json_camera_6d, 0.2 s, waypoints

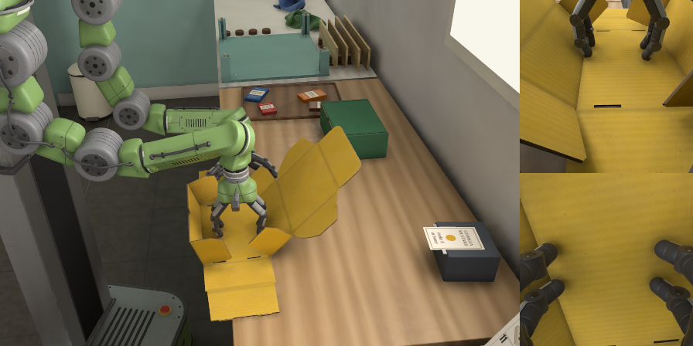R -50 134 1323, 3 84 54, -100 4 1, 81, tips 18 -48 147, 18 48 146, -18 48 146, -18 -48 146. L -47 31 1435, 10 74 -66, -99 10 -5, 126, tips 19 92 135, 18 -92 135, -18 -92 135, -18 91 135. Base. Camera 1711, -3 -84 -55
{"right": {"position": [-0.050, 0.134, 1.323], "rotation": [0.016, 0.545, -0.839, -0.999, 0.038, 0.005], "gripper": 0.081, "thumb": [0.018, -0.048, 0.147], "index": [0.018, 0.048, 0.146], "middle": [-0.018, 0.048, 0.146], "ring": [-0.018, -0.048, 0.146]}, "left": {"position": [-0.047, 0.031, 1.435], "rotation": [-0.026, -0.665, -0.746, -0.994, 0.096, -0.050], "gripper": 0.126, "thumb": [0.019, 0.092, 0.135], "index": [0.018, -0.092, 0.135], "middle": [-0.018, -0.092, 0.135], "ring": [-0.018, 0.091, 0.135]}, "base": [0.000, 0.000, 0.000]}

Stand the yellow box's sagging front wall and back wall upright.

{"right": {"position": [-0.051, 0.143, 1.329], "rotation": [0.014, 0.546, -0.838, -0.999, 0.039, 0.008], "gripper": 0.081, "thumb": [0.018, -0.049, 0.147], "index": [0.018, 0.048, 0.146], "middle": [-0.018, 0.048, 0.146], "ring": [-0.018, -0.048, 0.146]}, "left": {"position": [-0.048, 0.031, 1.435], "rotation": [-0.028, -0.665, -0.746, -0.994, 0.097, -0.049], "gripper": 0.126, "thumb": [0.019, 0.092, 0.135], "index": [0.018, -0.092, 0.135], "middle": [-0.018, -0.091, 0.135], "ring": [-0.018, 0.091, 0.135]}, "base": [0.000, 0.000, 0.000]}
